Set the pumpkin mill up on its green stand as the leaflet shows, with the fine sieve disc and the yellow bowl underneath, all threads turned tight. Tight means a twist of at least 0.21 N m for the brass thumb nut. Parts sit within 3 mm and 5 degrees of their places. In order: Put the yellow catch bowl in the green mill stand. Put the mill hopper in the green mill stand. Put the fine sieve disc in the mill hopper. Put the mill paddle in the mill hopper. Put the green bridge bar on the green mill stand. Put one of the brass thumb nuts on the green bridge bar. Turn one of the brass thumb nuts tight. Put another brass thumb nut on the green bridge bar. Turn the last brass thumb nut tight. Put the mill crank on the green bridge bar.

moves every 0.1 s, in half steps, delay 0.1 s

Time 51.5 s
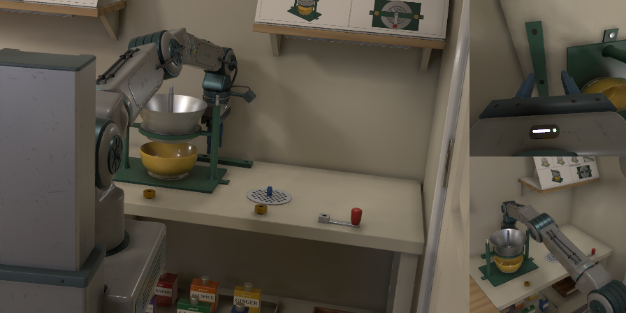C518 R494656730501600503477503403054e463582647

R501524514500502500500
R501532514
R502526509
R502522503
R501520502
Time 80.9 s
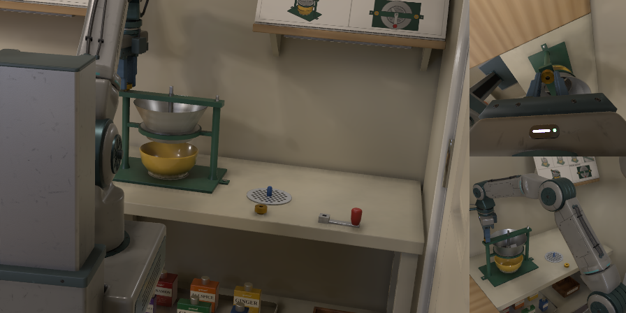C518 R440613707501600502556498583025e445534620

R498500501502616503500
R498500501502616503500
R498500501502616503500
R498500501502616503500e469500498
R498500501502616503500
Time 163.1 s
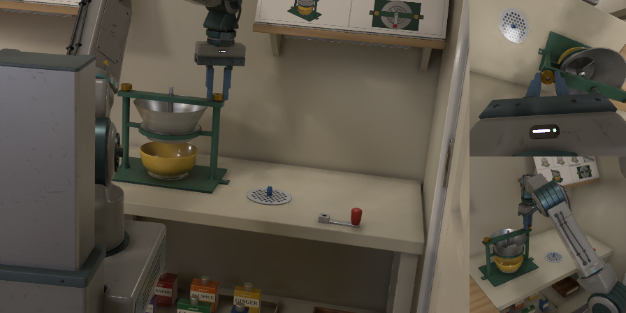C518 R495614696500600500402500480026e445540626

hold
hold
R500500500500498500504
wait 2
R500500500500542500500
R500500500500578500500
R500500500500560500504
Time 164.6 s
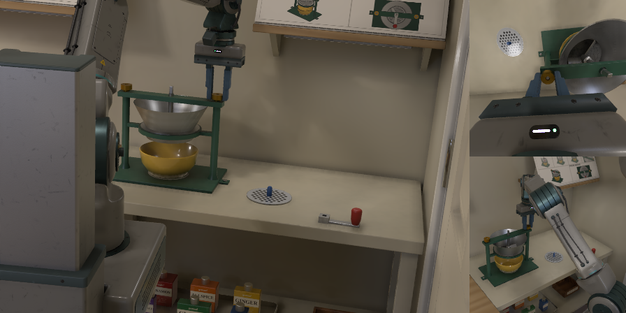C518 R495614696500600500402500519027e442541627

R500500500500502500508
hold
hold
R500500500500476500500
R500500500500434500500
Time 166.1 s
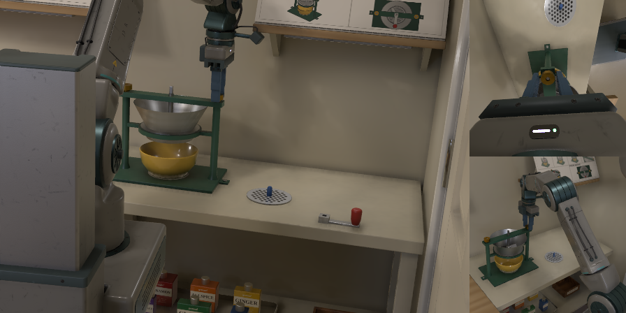C518 R495614696500600500481500402035e452536622

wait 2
R500500500500500500494
hold
R500500500500500500494
hold
R500500500500504500500
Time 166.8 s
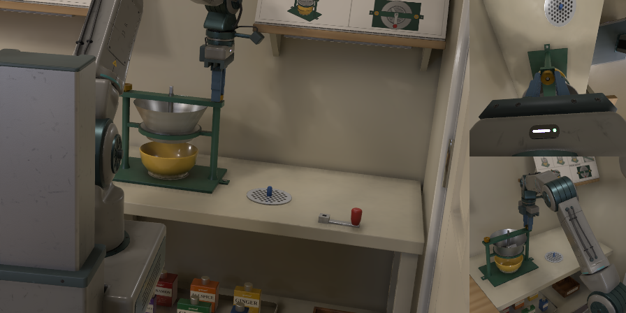C518 R495614696500600500481500402027e452536622

R500500500500524500500
R500500500500544500494
R500500500500548500500
R501500502500540500500
R498500501500522500500
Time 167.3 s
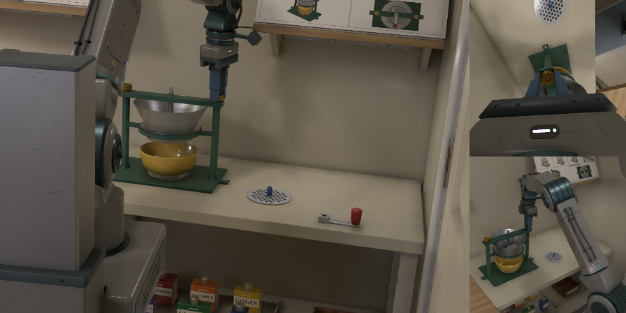C518 R495614696500600500457500410027e450537622

hold
R501500502500500500504
hold
R501500502500506500500
R501500502500542500500
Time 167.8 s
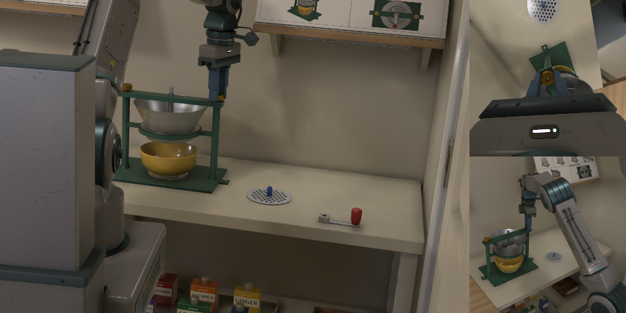C518 R495614696500600500448500415026e450537623

R498500501500574500500
R498500504502558499500
R501500502500524500504
hold
hold
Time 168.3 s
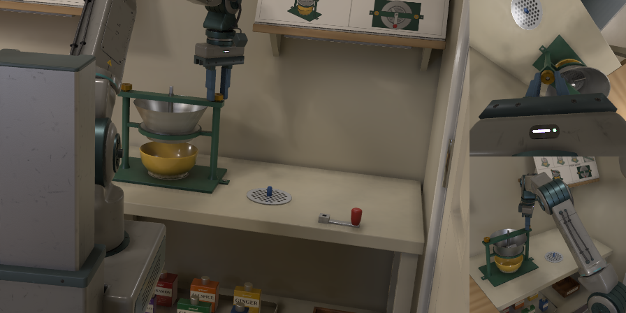C518 R495614696500600500420500439027e448538624

hold
hold
R500500500500524500500
R500500500500542500500
R500500500500532500500
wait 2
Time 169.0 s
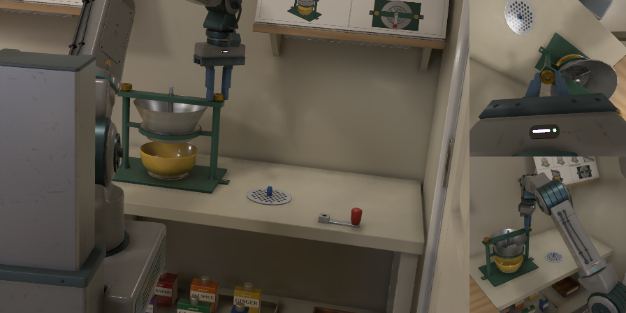C518 R495614696500600500410500456027e446539625

R500500500500530500500e486506508
R500500500500554500500
R500500500499540498500
hold
R500500500500500500504
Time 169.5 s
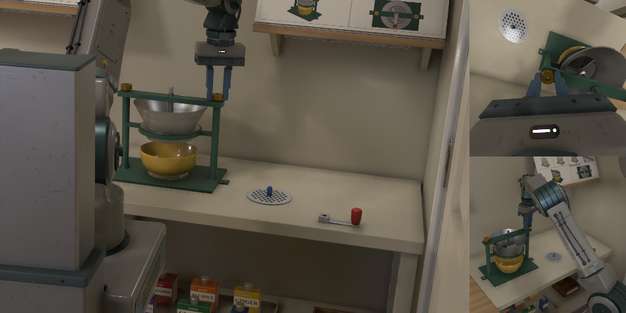C518 R495614696500600500402500481026e444540626

hold
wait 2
R500500500500542500500
R500500500502578499500
R500500500500560500500
R500500500500524500504
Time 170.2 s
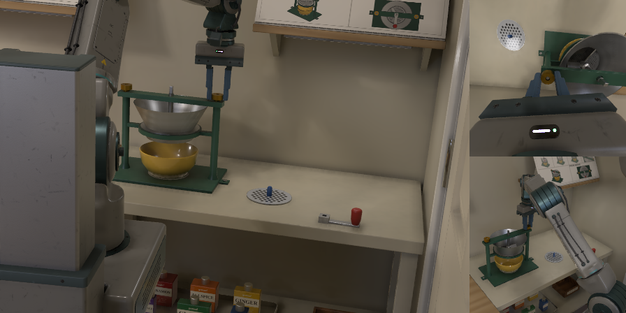C518 R495614696500600500400500510027e442541627

hold
hold
hold
hold
R500500500500500500510
R500500500500500500508
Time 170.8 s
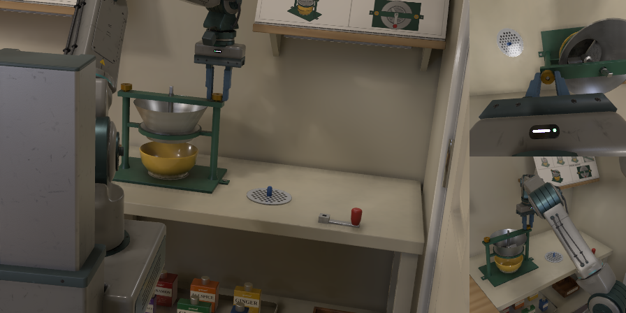C518 R495614696500600500402500520027e442541627

hold
hold
R500500500500478500500
R500500500500436500500
R502500499500406500500
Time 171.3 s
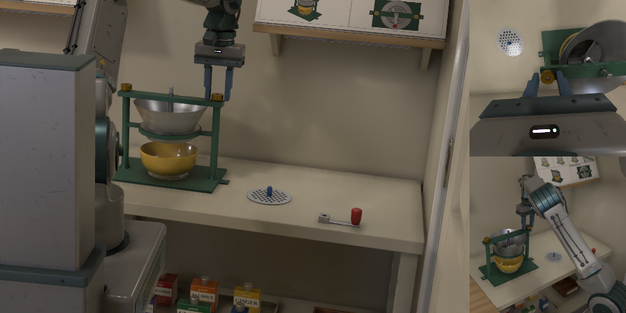C518 R495614697500600500401500513035e442541627

R502500499500396500500
R500500500500396500500
R499500498500396500500
R500498500500396500500
R500500500500396500500
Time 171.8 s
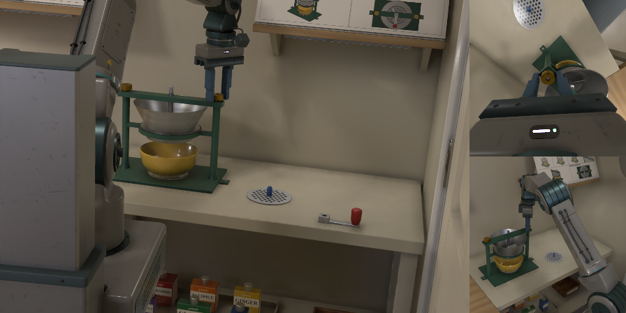C518 R495614696500600500431500428035e448538624

R500500500498420501500
R502500499498460501500
R500500500
hold
hold
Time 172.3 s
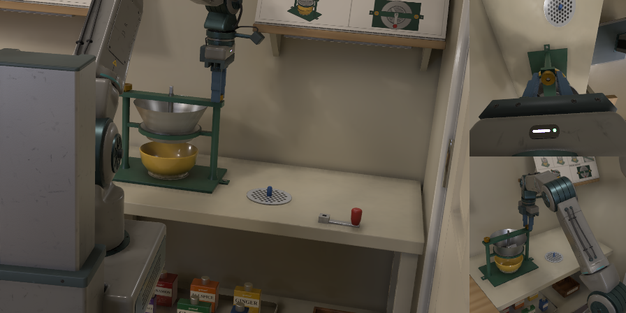C518 R495614696500600500481500402035e452537622

R500500500500502500494
hold
R500500500500500500494
hold
R501498502502500499494
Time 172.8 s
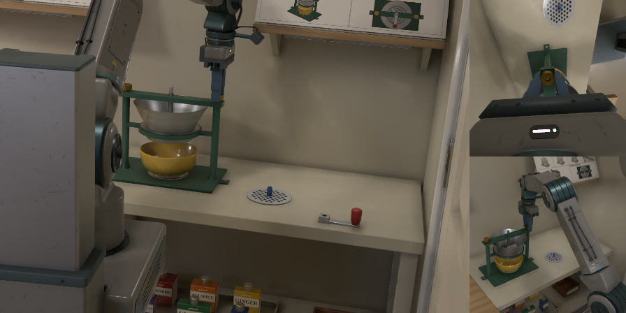C518 R495614696500600499480499402027e451537622

hold
R501500502501512502494
R501500502501534502500
R500500500500548500500
R498498501499546498500
R498500501500532500500
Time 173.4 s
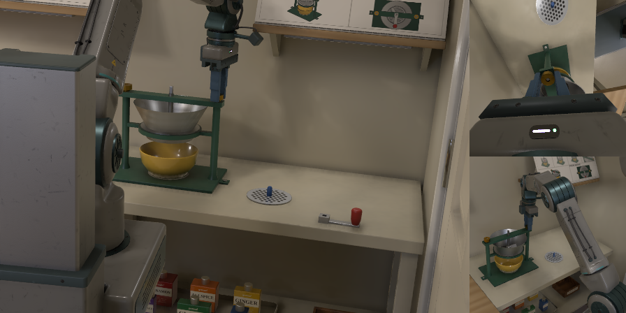C518 R495614696500600500461500408027e451537623

hold
R501500502502504499504
hold
R501500502500500500500
hold
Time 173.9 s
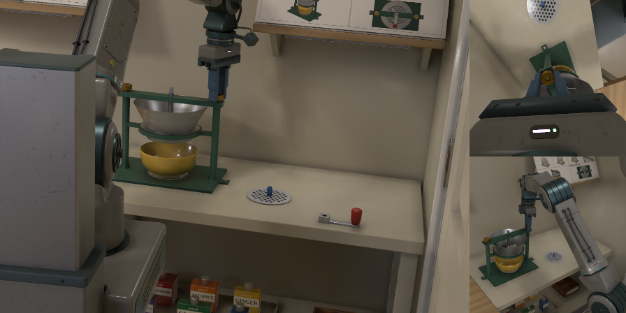C518 R495614696500600500447500415026e449537623

hold
R501500502500542500500
R501500502500578500500
R500500503500558500500
R501500502500524500504
hold
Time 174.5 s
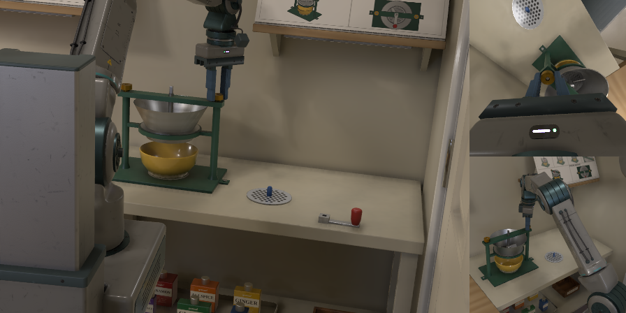C518 R495614696500600500421500438027e448538624

hold
hold
hold
R500500500499522498500
R500500500499540498500
R500500500500530500500
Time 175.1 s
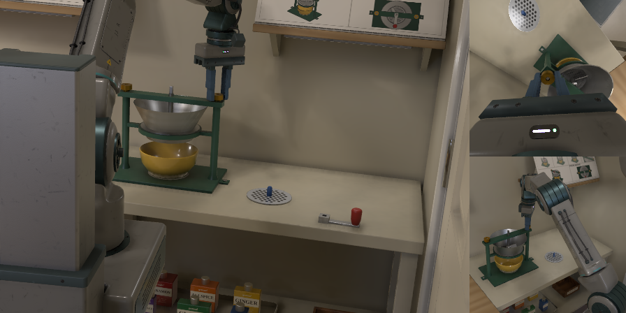C518 R495614696500600500414500449027e447538624

hold
hold
R500500500500544500500
R500500500500580500500
R500500500500558500500
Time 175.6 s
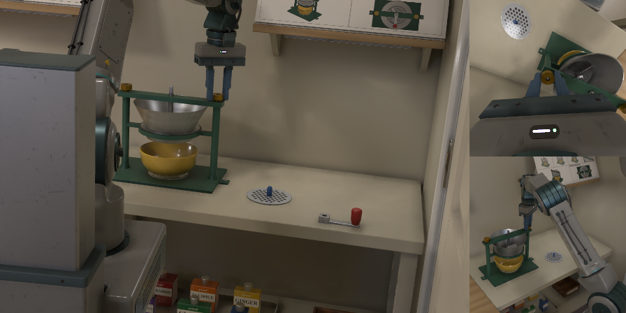C518 R495614696500600500403500477027e446539625

R500500500500520500504
R500500500
hold
hold
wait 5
R500500500500518500500
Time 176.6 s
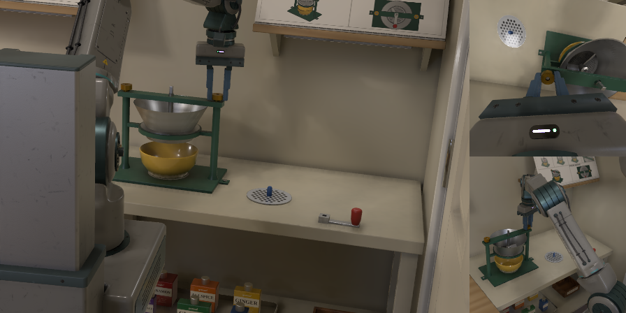C518 R495614696500600500400500493026e444540626

R500500500500532500500
R500500500499524498500
R500500500500510500504
hold
hold
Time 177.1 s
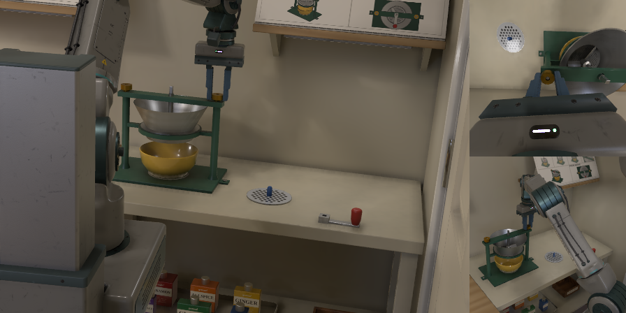C518 R495614696500600500400500507027e443541627

R500500500500502500500
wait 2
R500500500500516500500
R500500500500528500500
R500500500500520500500
R499500498500508500500
hold
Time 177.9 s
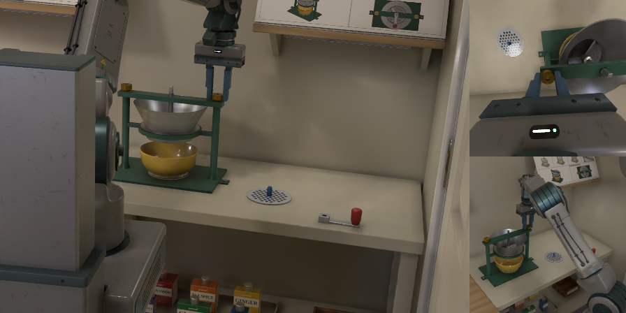C518 R495614697500600500402500519027e442541627

hold
R499500498500502500510
R499500498500502500508
R500500500500500500500
hold
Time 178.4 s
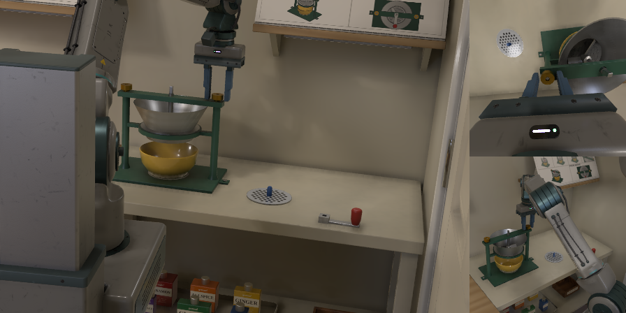C518 R495614696500600500402500521035e442541627

R500500500500476500500
R500500500500434500500
R500500500500406500500e514494492
R502498499500398500500
R500500500500396500500
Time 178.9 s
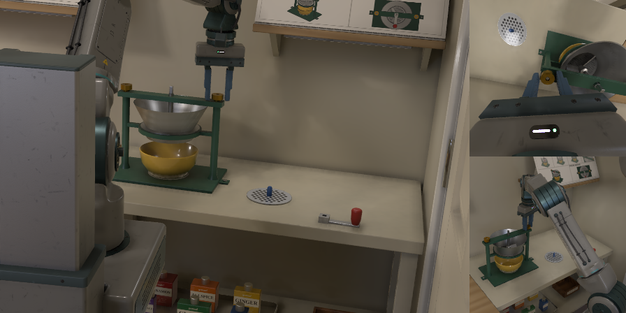C518 R495614696500600500402500479035e444540626

R502500499500396500500
R500500500500396500500
R500500500500396500500
R500498500498420501500
R500498500498462501500
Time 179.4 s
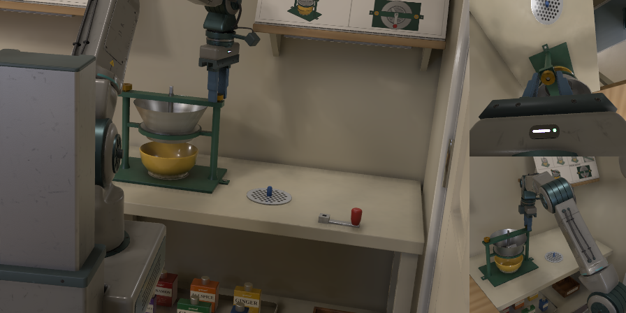C518 R495614696500600500463500407035e450537622

R500500500500490500500
hold
hold
R500500500500500500507
hold
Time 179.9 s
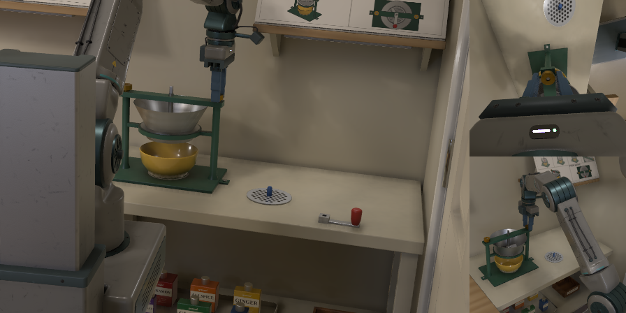C518 R495614696500600500479500402035e451537622

hold
hold
R500490500
R500474497
R506466485503488498500
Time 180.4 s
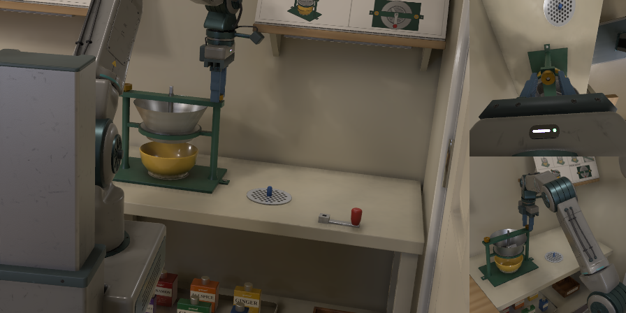C518 R495613696500600500480500402042e451537622

R513472468508470494500
R522480443513452490500
R530488420515434484500
R536494408516422478503
R538500407514418475500
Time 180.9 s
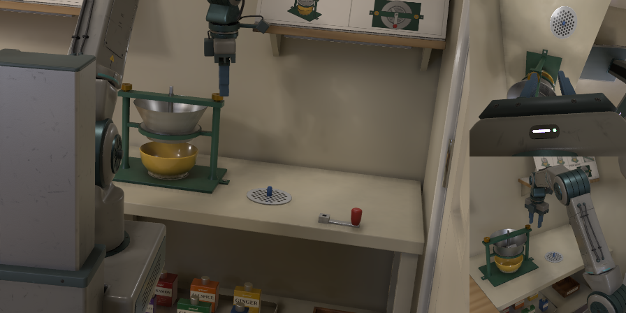C518 R500607685507599510514509401042e451525607

R541510412508416471500
R546522418503416470500
R552536426496416471500
R559550436489416468500
R565564446484416472500
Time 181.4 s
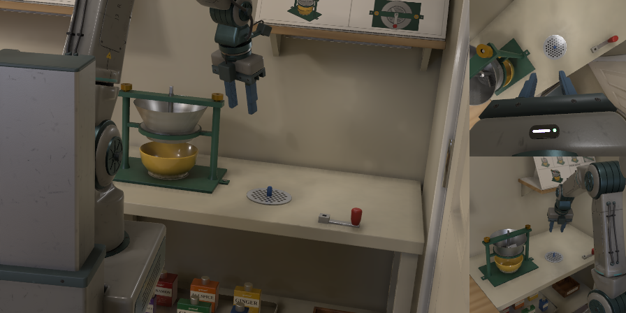C518 R512611661517595526581501442045e454515585

R569572456480416477500
R572574463478416484500
R574570469480416493500
R575564474481416502500
R576558478484418509500
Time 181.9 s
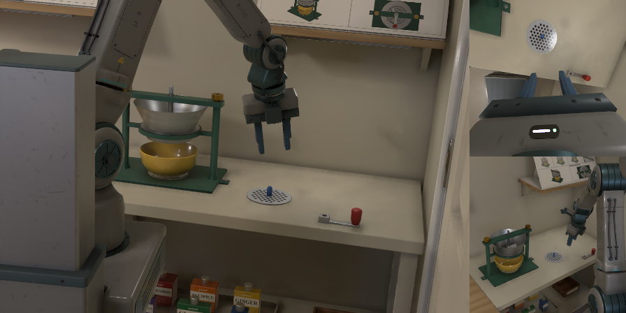C518 R531630650514596523596481518045e470520589

R574552482489420516500
R572548483493420520500
R574546485497422522500
R572546486501426524500
R562538489505438524500
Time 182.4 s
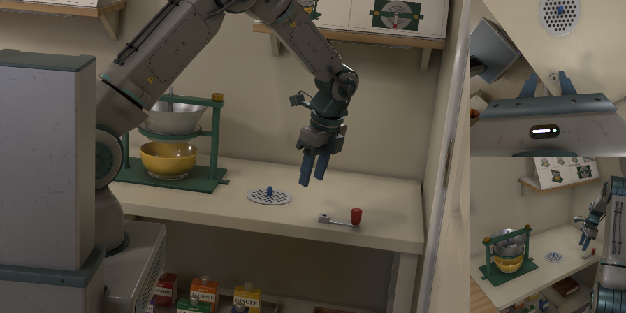C518 R551644644485598514558497581045e501539591

R546528491506454518500
R526516495506470511500
R510508497
hold
hold
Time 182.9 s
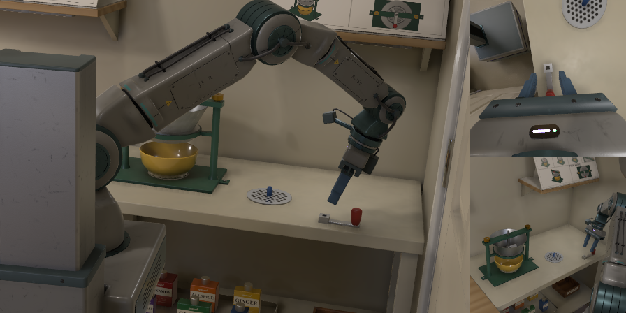C518 R562651642467594508524500597045e517557591

hold
R501500502500500500500
hold
hold
hold
R494514502500500500491
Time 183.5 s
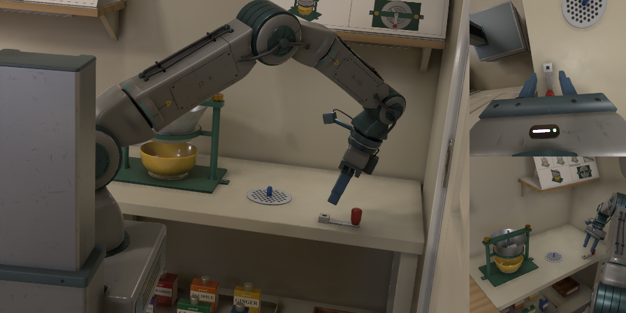C518 R562651642467594508524500597045e517557592

R490532503
R485544504
R485546504
R488538504
R492528503
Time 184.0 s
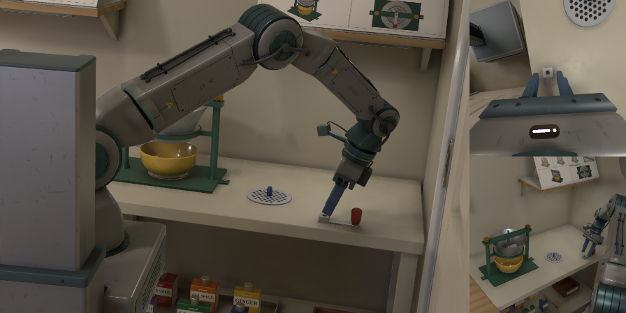C518 R559660643467594508524500597036e518560593

R496514501
hold
R500500500
R500500500500500500464
hold
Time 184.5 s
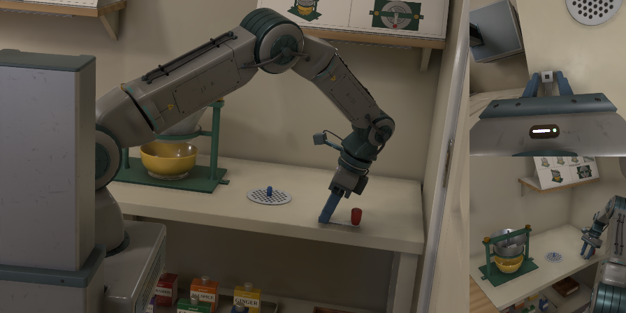C518 R558663643467594508524500597036e518561593

hold
hold
R500498500
R500486500
R500472500
R500460500
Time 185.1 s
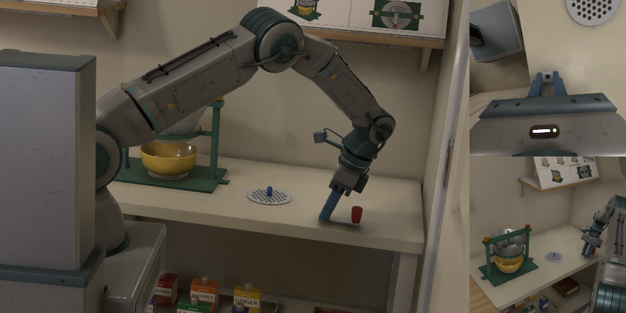C518 R558662643467594508524500597021e518560593

R500456500
R500462500
R500474500e490486503
R500486500
R500496500
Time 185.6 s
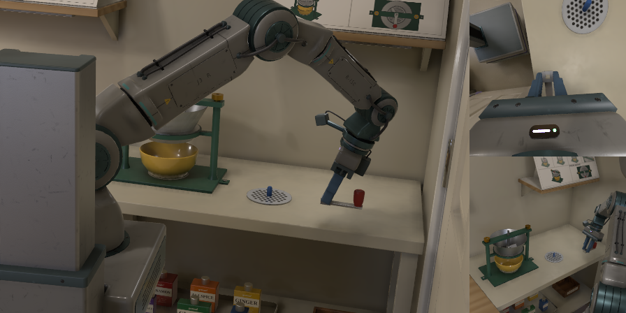C518 R558652643467594508524500597021e515555592

hold
hold
R483486510500510490500
R467472522502522479500
R446454535504532469500
R437446542506538465500
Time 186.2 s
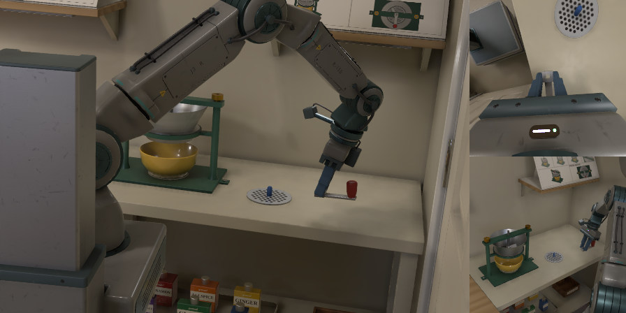C518 R553648647478597512535496594021e510548593

R429440546509542466500
R426438545513544468500
R425440546515542476500
R423442547514542485500
R422444549512540496500
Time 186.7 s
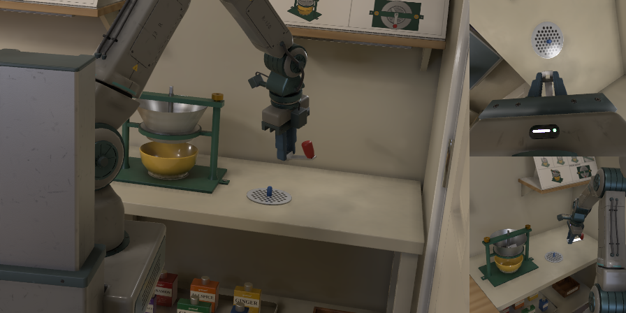C518 R534632659512596525564473572021e481526592

R416446548512540503500
R415448546512538509500
R412450549509538516500
R410450550510538520500
R410454550508538521500
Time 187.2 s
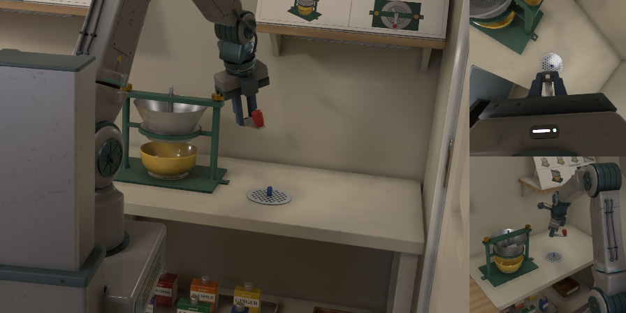C518 R510618673516594529587473540021e461519591

R407458550508536521500
R406462551508536521500
R406468551508538521500
R406474551507538520500
R406482551506536518500
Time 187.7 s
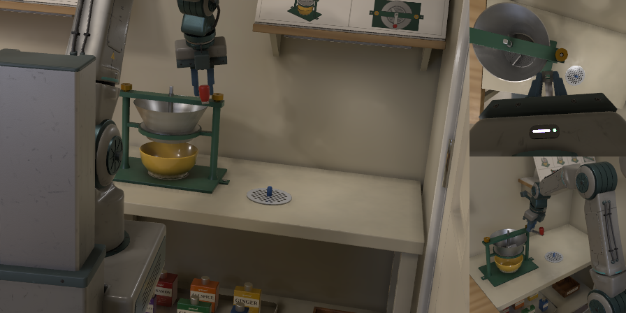C518 R485607687508594533599489505021e452517591

R413486548506532518500
R433490538504526515500
R455492524503518510500
R478496511
hold
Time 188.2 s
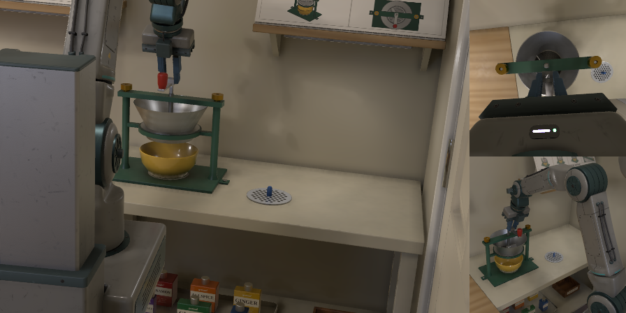C518 R466604697505594535598502481021e446518595

R500500500500500500500
hold
hold
hold
hold
R504500515
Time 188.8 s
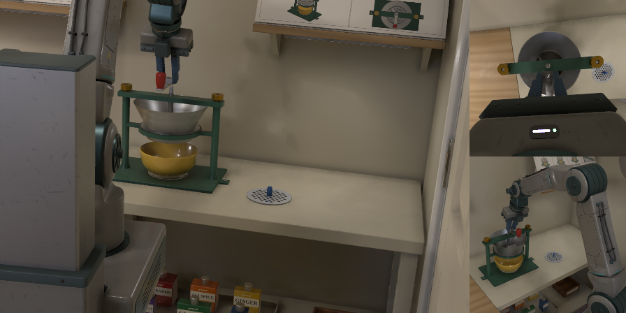C518 R466604697505594535598502481021e446518596

R509504528502502499500
R508510527
R502512513
R500514503
R500516500
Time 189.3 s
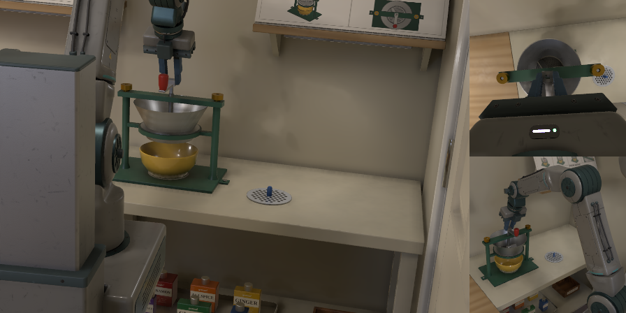C518 R467607701505593536598502480021e446521600

R502518499
R500518497
R500516497
R499512498
R499508498
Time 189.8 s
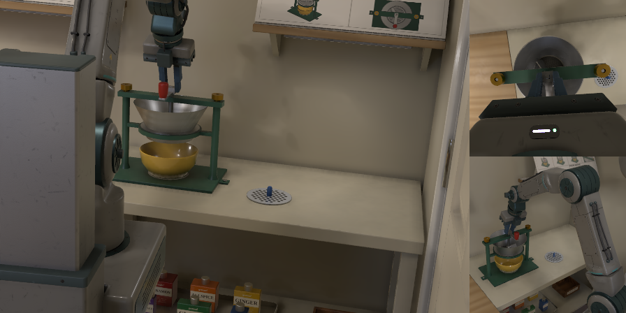C518 R468611701506593536598502480021e446521601

hold
hold
R500502497497500500511
hold
hold
hold
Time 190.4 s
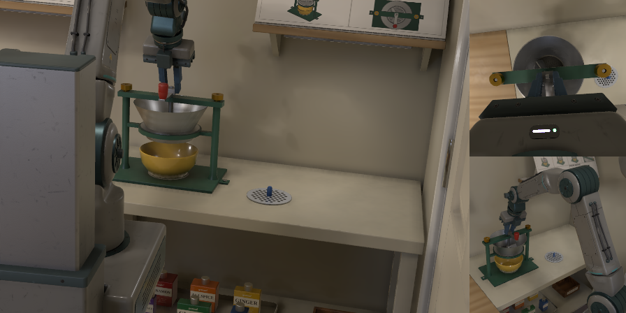C518 R468611701506593535598501480021e446521602

hold
R500500500
R500494507
R502482516
R503474520
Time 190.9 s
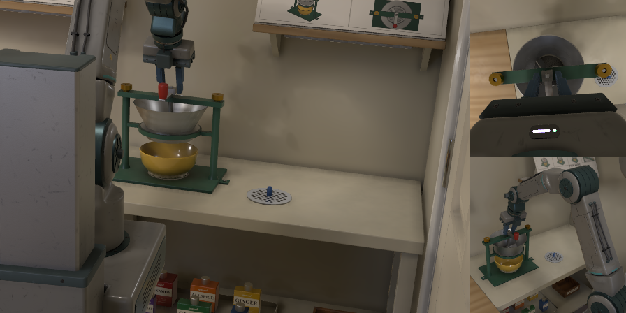C518 R468611702506594535598501480032e446522602

R502474519
R501480514
hold
hold
hold
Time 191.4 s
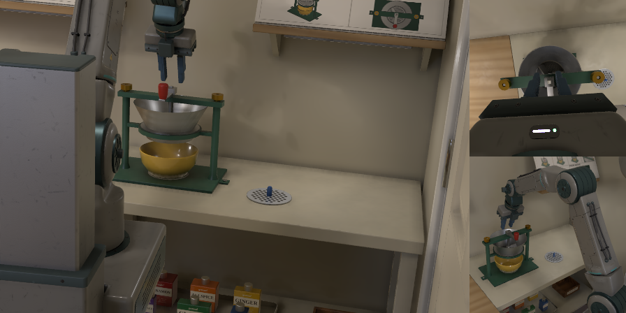C518 R468606706506594535598501480032e446523604

hold
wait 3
R500482500
R499466496
R497466482497500500500
R494474465493498500500
